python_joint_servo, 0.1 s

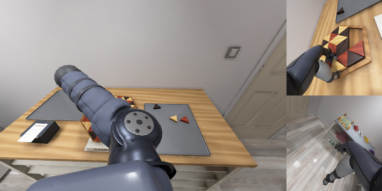R joints 97 38 -56 89 -114 103 -139, 598 -216 414, 0 0 -100, 100 0 0, 96, tips 15 -12 123, 21 106 124, 4 106 125, -13 107 122, -28 104 102. L joints 76 131 -139 54 6 59 70, -89 748 43, 0 0 -100, -96 -26 0, 36, tips 15 -22 124, 24 -73 125, 6 -73 125, -10 -43 56, -22 -42 51. Torso joints 711. Base. Head 80 37. Camera 66 86 597, 14 78 -61, 98 -18 0
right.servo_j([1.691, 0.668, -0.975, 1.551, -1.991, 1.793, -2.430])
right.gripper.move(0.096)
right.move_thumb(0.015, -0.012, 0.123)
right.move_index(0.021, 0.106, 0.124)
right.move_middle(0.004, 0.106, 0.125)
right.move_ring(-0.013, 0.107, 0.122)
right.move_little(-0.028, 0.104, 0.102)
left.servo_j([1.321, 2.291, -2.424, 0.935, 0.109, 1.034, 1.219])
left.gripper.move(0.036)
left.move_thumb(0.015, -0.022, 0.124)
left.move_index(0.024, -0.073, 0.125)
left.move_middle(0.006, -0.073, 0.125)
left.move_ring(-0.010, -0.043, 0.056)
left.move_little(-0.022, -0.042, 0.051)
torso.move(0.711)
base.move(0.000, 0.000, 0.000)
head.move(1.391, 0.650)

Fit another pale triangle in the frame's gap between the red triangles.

right.servo_j([1.691, 0.668, -0.975, 1.552, -1.991, 1.794, -2.429])
left.servo_j([1.342, 2.302, -2.424, 0.932, 0.113, 1.041, 1.206])
left.gripper.move(0.021)
left.move_thumb(0.016, -0.031, 0.122)
left.move_index(0.023, -0.067, 0.124)
left.move_middle(0.006, -0.068, 0.124)
left.move_little(-0.021, -0.041, 0.051)
head.move(1.390, 0.649)
